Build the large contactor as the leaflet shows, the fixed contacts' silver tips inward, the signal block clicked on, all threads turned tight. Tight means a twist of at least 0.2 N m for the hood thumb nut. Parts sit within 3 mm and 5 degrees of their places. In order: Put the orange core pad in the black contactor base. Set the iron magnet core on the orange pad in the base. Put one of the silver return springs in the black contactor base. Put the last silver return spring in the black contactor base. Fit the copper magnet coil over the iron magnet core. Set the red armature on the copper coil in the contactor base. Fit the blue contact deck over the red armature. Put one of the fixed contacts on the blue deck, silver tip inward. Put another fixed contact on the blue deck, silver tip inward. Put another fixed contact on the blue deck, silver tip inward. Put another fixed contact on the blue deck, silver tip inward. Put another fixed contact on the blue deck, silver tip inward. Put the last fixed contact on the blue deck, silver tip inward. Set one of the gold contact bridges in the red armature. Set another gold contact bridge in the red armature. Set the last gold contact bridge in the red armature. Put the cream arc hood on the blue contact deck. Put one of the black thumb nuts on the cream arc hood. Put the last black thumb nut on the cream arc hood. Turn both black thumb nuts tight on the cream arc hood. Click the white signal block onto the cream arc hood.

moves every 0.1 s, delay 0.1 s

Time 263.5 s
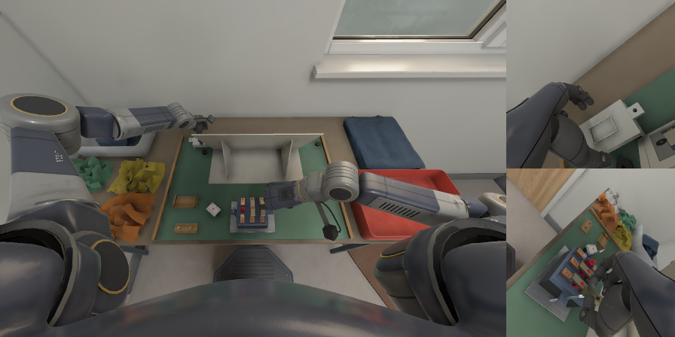C558 R510634294496598521400498493003t518534606i520558608m507545563r490542556l478542551e614589275 L441651389500600500500500400078t515500624i524407625m506407625r490459566l479461560e405558306 E500558

R451508489500504501500
R462512493500503500500
R477512497501502500500
R489511500
R497507501
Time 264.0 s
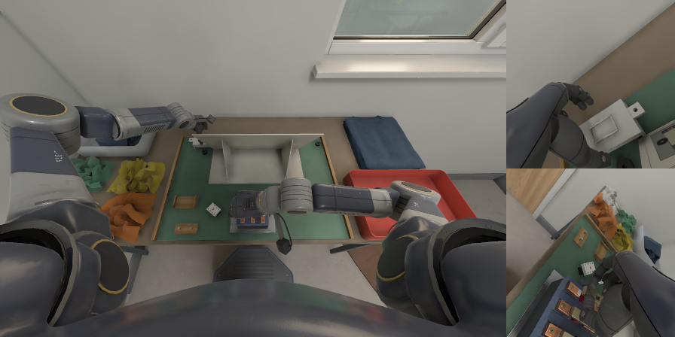C558 R493639291497598521400498497003t518534606i520558608m507545563r490542556l478542551e596604286 L441651389500600500500500400078t515500624i524407625m506407625r490459566l479461560e405558306 E500558

R500502500
hold
hold
R500500499500501500500
R500501501500503500500t502509496r500501500
R499501502501504500500
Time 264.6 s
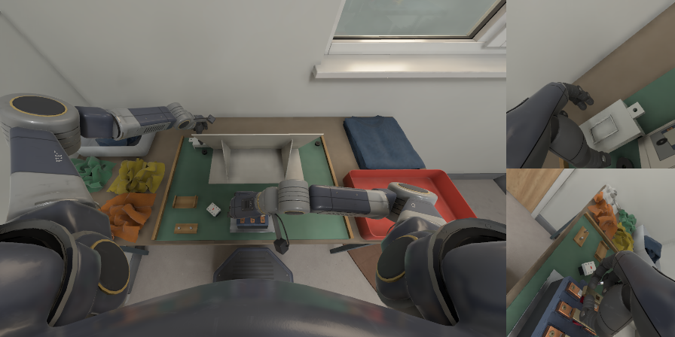C558 R492640292497598521400497499003t518534606i520558608m507545563r490542556l478542551e596605285 L441651389500600500500500400078t515500624i524407625m506407625r490459566l479461560e405558306 E500558

R499501502501504500500
R498502501501504500500
R498503501
R499503501
R499502502
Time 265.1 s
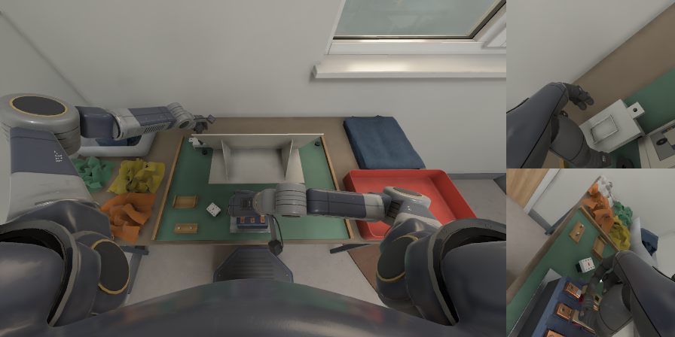C558 R491642293498598522400497505003t519533607i520558608m507545563r490543556l478542551e594607284 L441651389500600500500500400078t515500624i524407625m506407625r490459566l479461560e405558306 E500558

R499502502
R500503500
R501503498
R501503498
R500503499
